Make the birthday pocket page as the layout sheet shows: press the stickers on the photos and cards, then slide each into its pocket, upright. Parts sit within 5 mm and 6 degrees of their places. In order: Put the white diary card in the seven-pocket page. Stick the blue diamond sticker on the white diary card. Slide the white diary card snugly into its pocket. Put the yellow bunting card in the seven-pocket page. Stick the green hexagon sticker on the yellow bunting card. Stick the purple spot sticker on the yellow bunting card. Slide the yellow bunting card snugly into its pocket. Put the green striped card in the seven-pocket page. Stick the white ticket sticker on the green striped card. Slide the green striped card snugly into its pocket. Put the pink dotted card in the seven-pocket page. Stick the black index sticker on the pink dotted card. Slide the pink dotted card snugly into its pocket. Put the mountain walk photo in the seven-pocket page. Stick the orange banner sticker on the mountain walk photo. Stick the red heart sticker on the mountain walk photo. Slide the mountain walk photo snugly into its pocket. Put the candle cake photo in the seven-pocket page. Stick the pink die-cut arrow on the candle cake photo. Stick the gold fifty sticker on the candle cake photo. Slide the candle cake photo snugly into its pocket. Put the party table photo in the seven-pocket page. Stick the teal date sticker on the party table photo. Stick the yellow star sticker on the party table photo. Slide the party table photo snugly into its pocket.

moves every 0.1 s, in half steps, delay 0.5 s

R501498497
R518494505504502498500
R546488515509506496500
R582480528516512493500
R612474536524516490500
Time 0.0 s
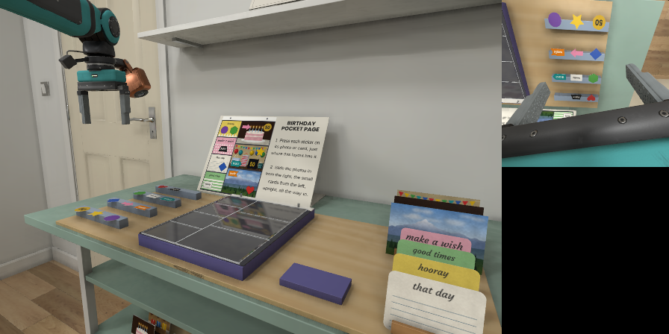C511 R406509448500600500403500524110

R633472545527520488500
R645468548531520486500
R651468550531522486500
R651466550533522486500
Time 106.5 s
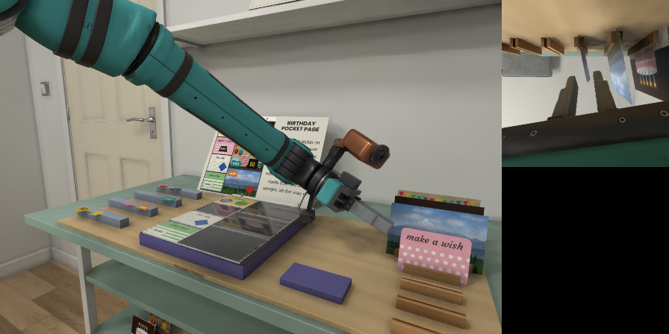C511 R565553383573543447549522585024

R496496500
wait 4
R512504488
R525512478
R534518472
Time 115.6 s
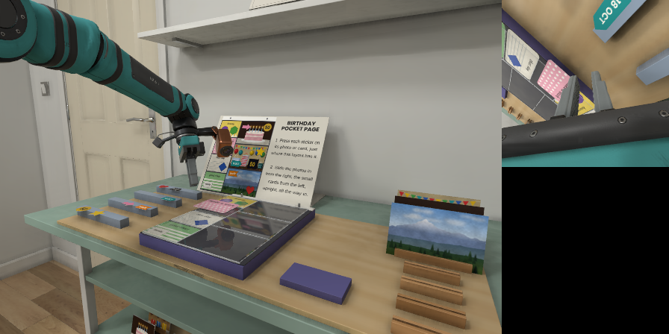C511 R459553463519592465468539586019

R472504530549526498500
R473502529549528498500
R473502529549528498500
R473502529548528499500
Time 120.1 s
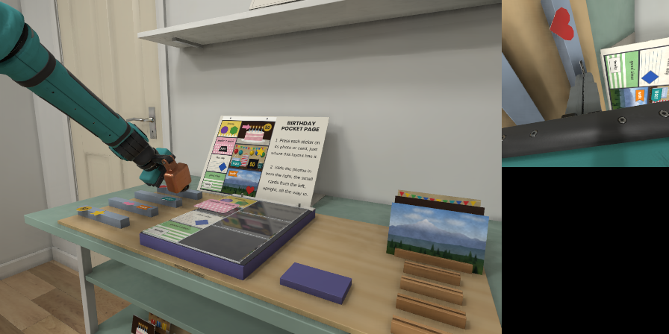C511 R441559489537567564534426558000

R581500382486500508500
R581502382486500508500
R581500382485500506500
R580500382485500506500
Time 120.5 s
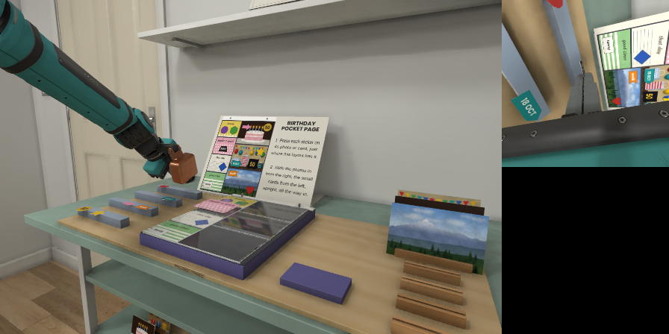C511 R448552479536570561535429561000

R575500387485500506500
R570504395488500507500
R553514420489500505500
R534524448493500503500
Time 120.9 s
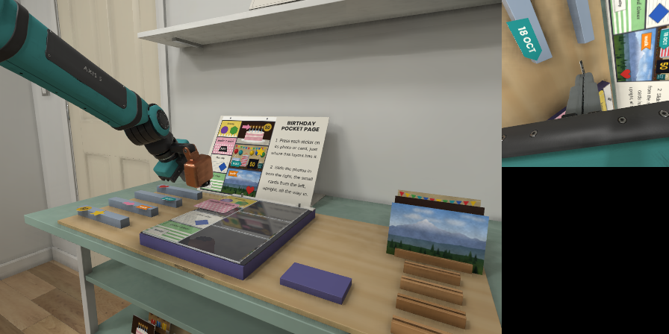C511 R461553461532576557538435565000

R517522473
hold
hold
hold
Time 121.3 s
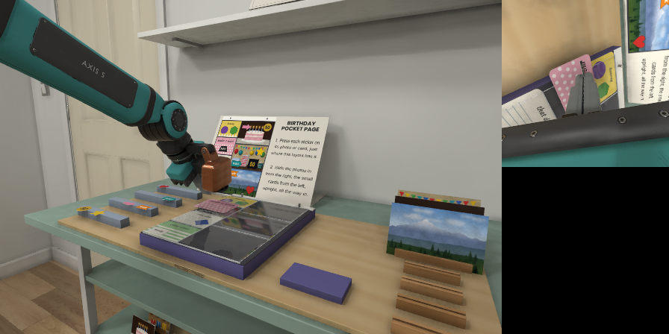C511 R473553444529581551540441570000

hold
R500502500
R502506499
R502508499
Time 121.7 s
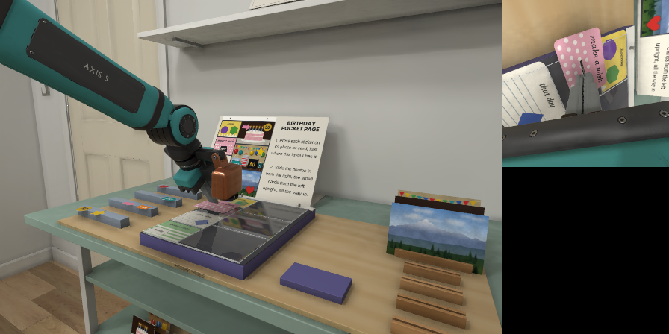C511 R477556438528583549541444572000

R502506499
R500504500
R500500500500500500514
R499500498500500500512
R499498498
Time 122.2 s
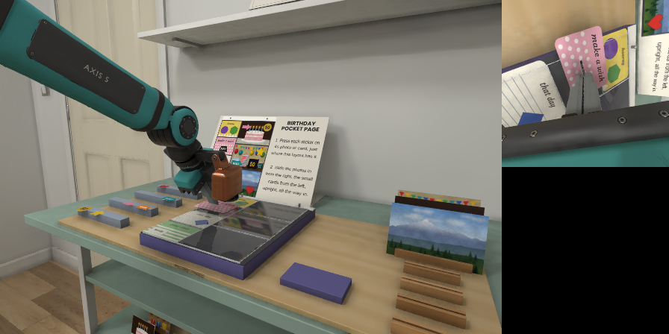C511 R478557437528583549541444572000

hold
R497498499499500503500
R497500499486500508500
R499504498472500516500
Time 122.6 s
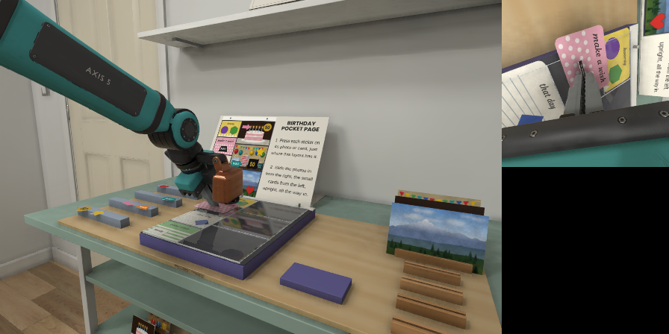C511 R478558438528583549541444572014

R499506498460500524500
R499504498455500526500
R499504498451500528500
R499502498451500528500
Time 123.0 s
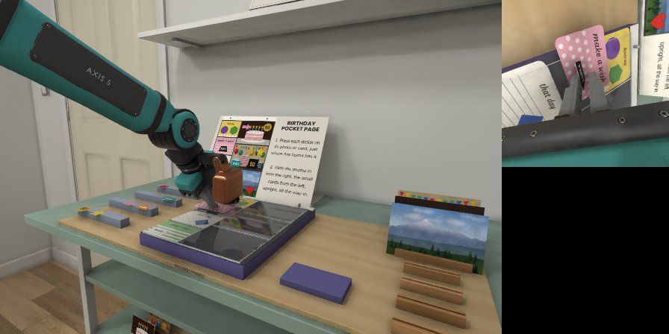C511 R478558438528583549541444572012

R497502499451500528500
R497500499453500527500
R497500499466500521500
hold
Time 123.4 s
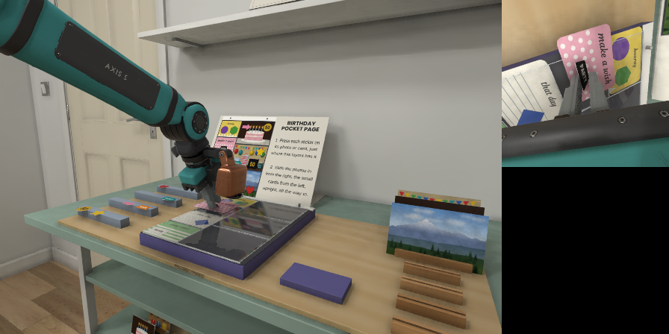C511 R478559438519592534546461580012

hold
hold
R499498498498500501500
hold
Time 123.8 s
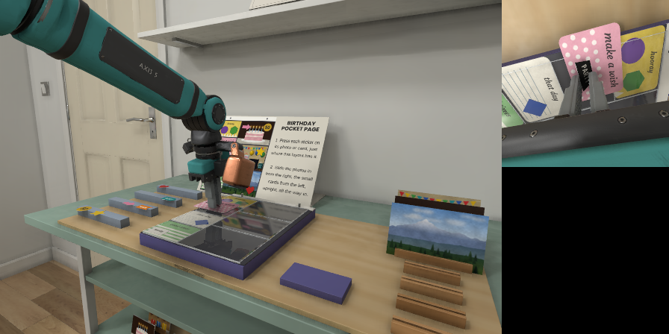C511 R478560437506599509549489586012

hold
R497496499
R498496501
R498498501
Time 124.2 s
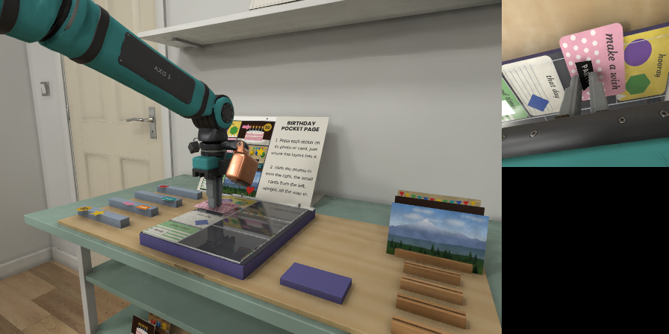C511 R478560437500600501550499587012

R498502501
R497508499
R496512495
R496512495
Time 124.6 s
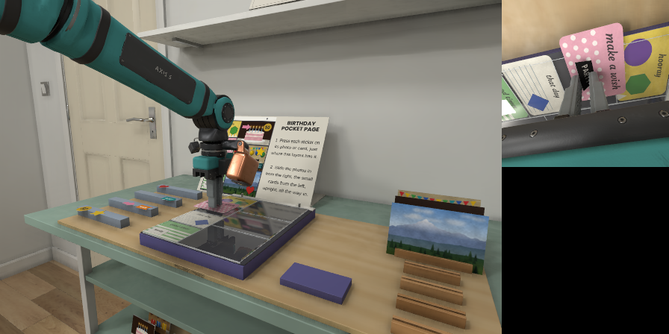C511 R478560437500600500550500587012

R495510493
hold
R497506497
R498498496
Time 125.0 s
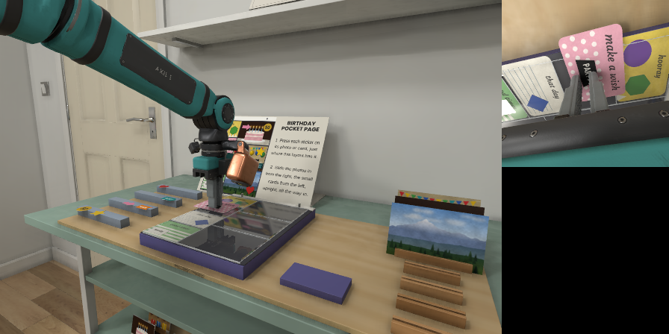C511 R478561438500600500550500587012

R496488500
R484488513
R473490527498500501488
R474496526
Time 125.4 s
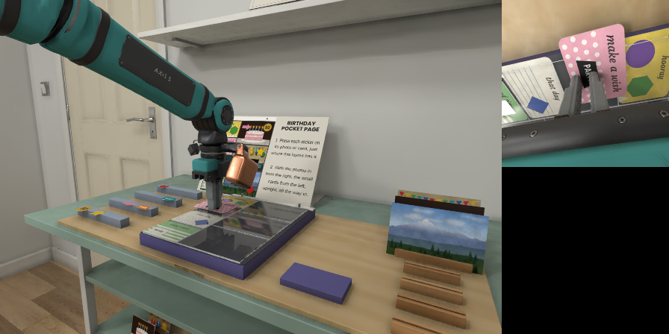C511 R478562437500600501550499587013

R481502517
R492506506
R496510500
hold
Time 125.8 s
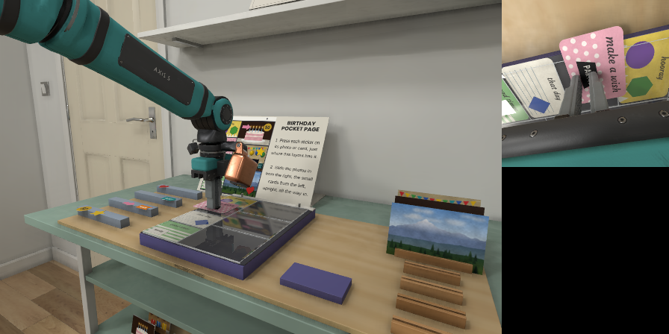C511 R477561438500600500550500587012

hold
hold
R491490510
R484476522
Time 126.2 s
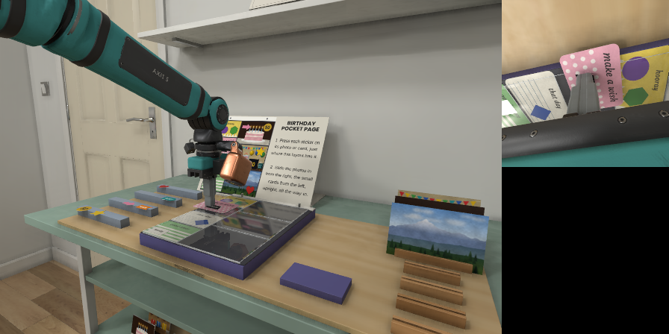C511 R474561441500600500550501587000

R476474535
R473480538501498497540
R480490528502498499540
R488498516500500500540
R494498507500500500540
R496496502500500500540
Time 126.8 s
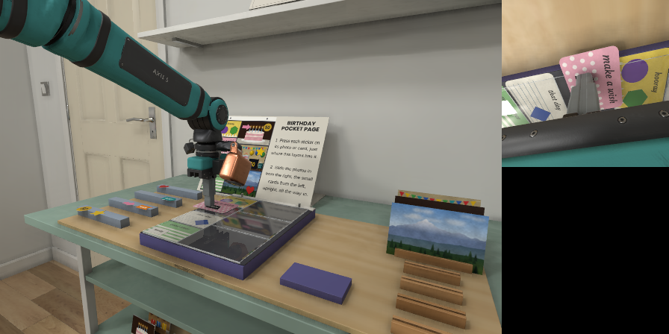C511 R473561442499600500550501587000

R497496499500500500526
hold
hold
hold
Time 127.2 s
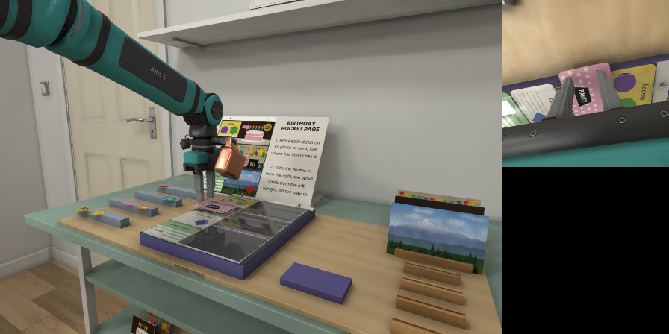C511 R470559447500600500549500587041

hold
R499506498502500499500
R499512498
R498518496
R498518496
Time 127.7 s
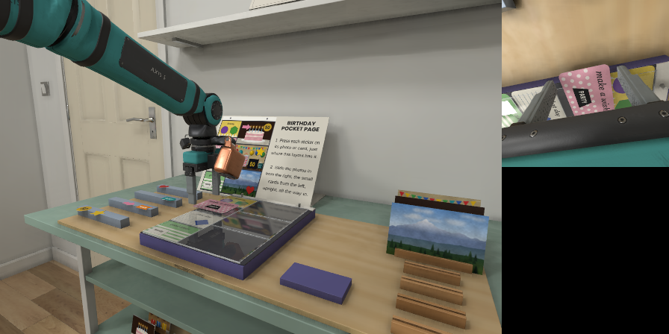C511 R470559447500600499549501587088

hold
R498506496
hold
R499498498502500499497
hold
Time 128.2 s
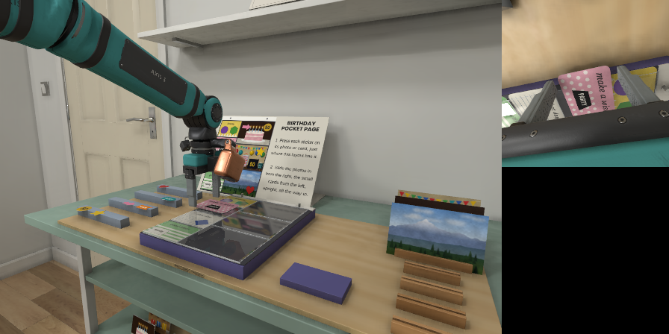C511 R470561447500600500549500587088

R499498498500500500497
hold
R497498499500500500497
hold
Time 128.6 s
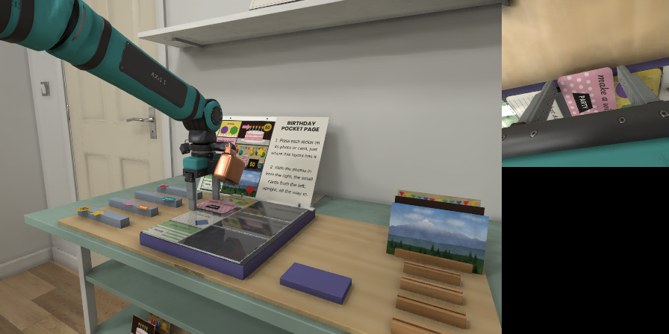C511 R470562447500600500549500587088

R497496499500500500497
hold
R500498500500500500497
hold
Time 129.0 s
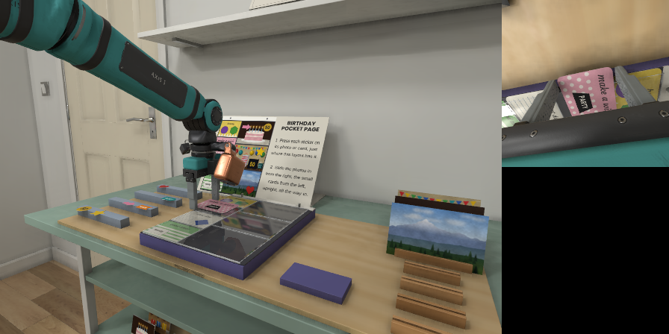C511 R470562447500600500549500587078

hold
hold
R497494499
R488484503
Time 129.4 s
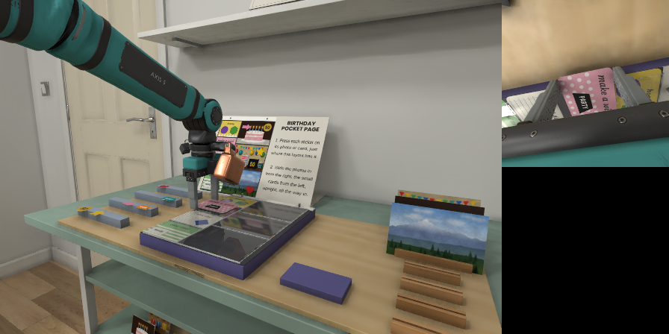C511 R470562447500600500549500587076

R473472508501500502500
R444472518503500503500
R421480528504502505500
R405490533505502507500
R406498534503502507500
R428504525503500507500
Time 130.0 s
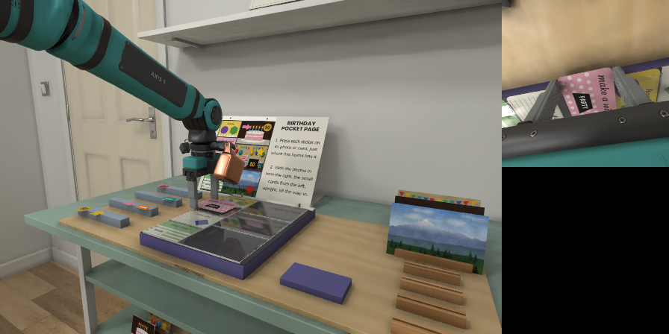C511 R469562447500600500549500587076

R454510514
R476510504
hold
hold
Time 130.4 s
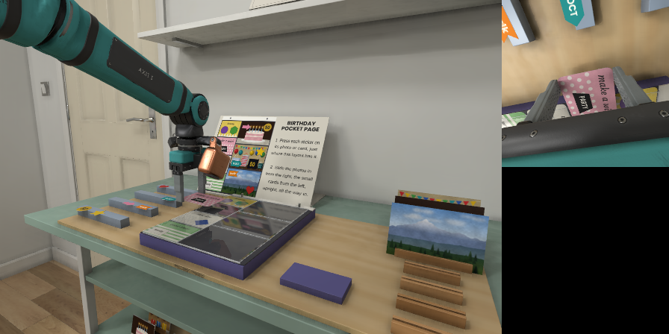C511 R458559451498600502550499587076

hold
hold
R500502500501500502500
R500506500
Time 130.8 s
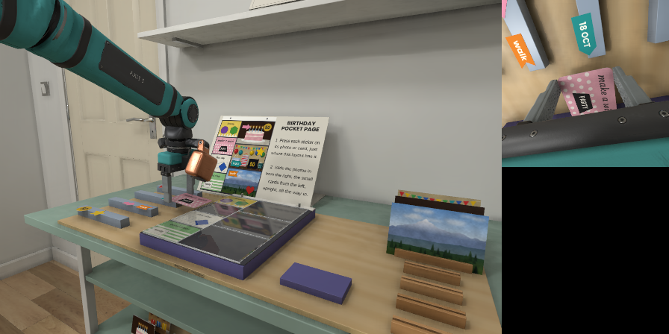C511 R450560454495600503550500587076

R500508500
R501506497
R505502496
R508500492
R511500491
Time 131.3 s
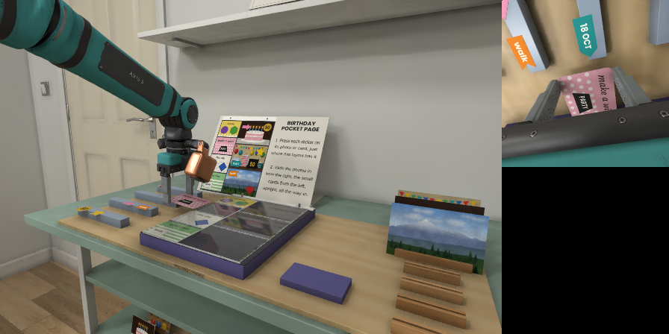C511 R450561454495600503550500587076

R519500488499500498500
R531502480498500495500
R543502473497500493500
R553502466495500493500
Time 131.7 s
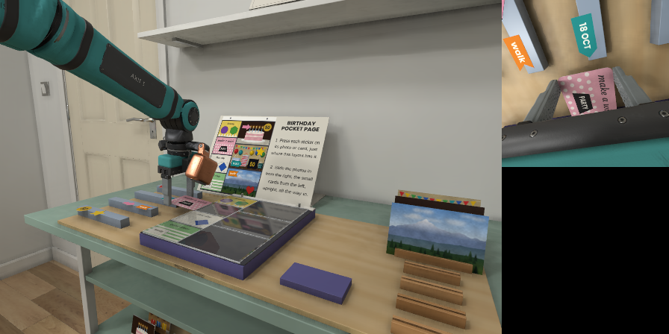C511 R451562454494600504550500587076

R560502463495500493500
R558502464
R549500468498500495500
R533498477
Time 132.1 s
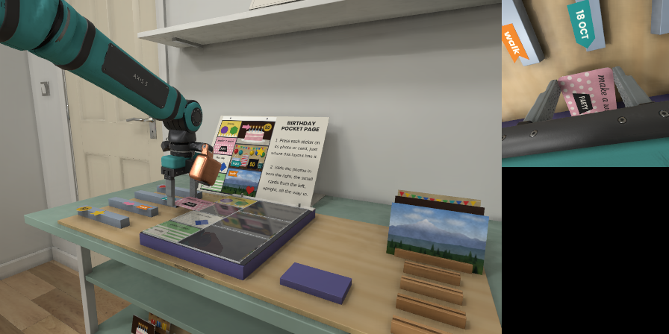C511 R454562452496600503550500587076

hold
hold
hold
hold
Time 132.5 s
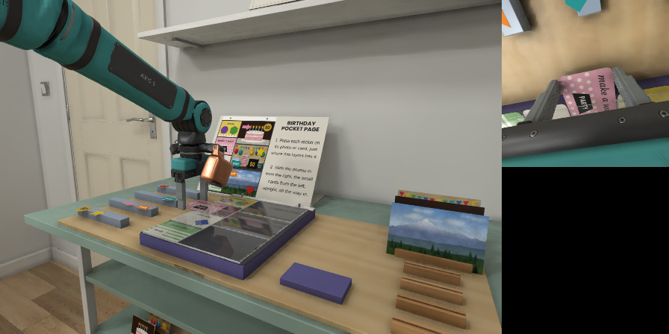C511 R463563447498600501550500587076

R497498499500500500508
R495498502
R482498510
R470498517
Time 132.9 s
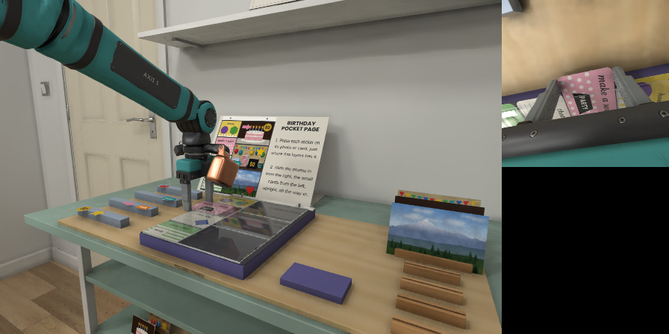C511 R466563445500600500550500587076

R465496520
R466496517
hold
R487498506500502500472
R496498500
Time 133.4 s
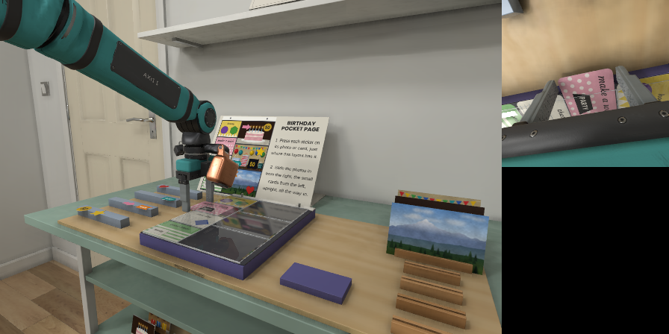C511 R465563445500600500550500587084

R501500497
R509498492
R519498488
R527496482
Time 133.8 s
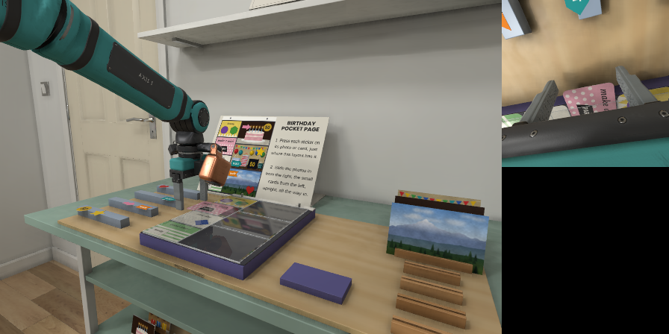C511 R461563448500600500550500587084

R534498479
R531498480
R521498484
hold
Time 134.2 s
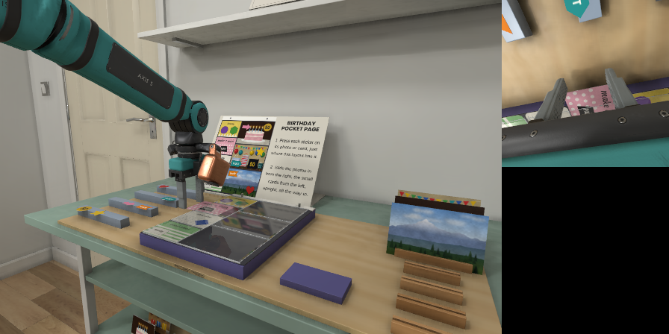C511 R461563448500600500551500586056

hold
hold
hold
R496496502
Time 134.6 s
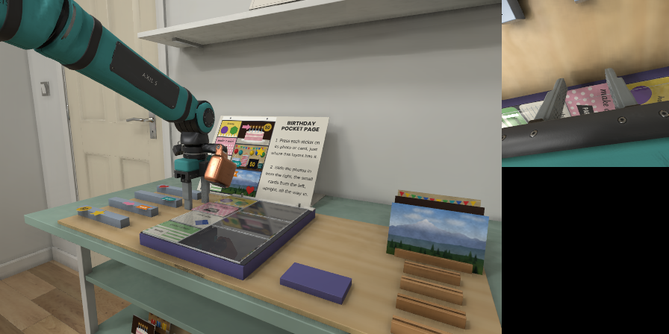C511 R465563445500600500551500586056

R493490503500500500468
R498470501499498498500
R510446493495498493500
R543434479488498483500
R575434463480496474500
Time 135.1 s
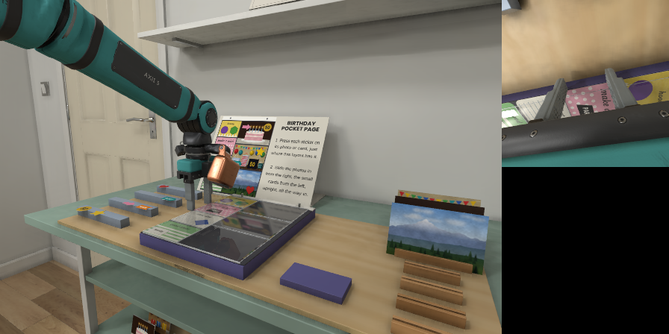C511 R467563444500600500551500586056

R604442453472496466500
R618448444469494463500
R624456444468494462500
R627464440467494460500
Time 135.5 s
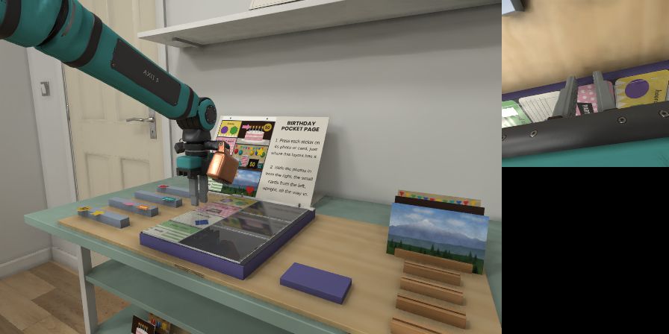C511 R467560445501600500550500586024

R629472440467494460500
R629480441466494458500
R629486441466494458500
R631488441466494458500
